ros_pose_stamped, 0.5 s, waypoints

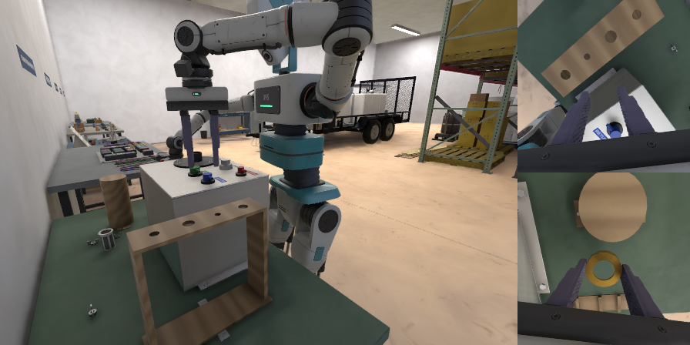R 461 -366 82, 1 0 -100, -2 -100 0, 57. L 462 290 389, 0 0 -100, 95 -33 0, 47. Base. Camera 576 847 522, -40 -87 -28, -91 42 -2
right_pose: {position: {x: 0.4609, y: -0.3656, z: 0.0820}, orientation: {x: -1.000, y: 0.010, z: -0.004, w: 0.001}}
right_gripper: {position: 0.0571}
left_pose: {position: {x: 0.4620, y: 0.2899, z: 0.3886}, orientation: {x: 0.814, y: 0.580, z: 0.000, w: 0.000}}
left_gripper: {position: 0.0466}
base: {forward: 0.0000, left: 0.0000, turn_left: 0.000}

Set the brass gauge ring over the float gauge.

right_pose: {position: {x: 0.4226, y: -0.3112, z: 0.2734}, orientation: {x: -0.958, y: -0.285, z: 0.003, w: 0.000}}
right_gripper: {position: 0.0471}
left_pose: {position: {x: 0.4618, y: 0.2903, z: 0.3888}, orientation: {x: 0.815, y: 0.580, z: 0.001, w: 0.001}}
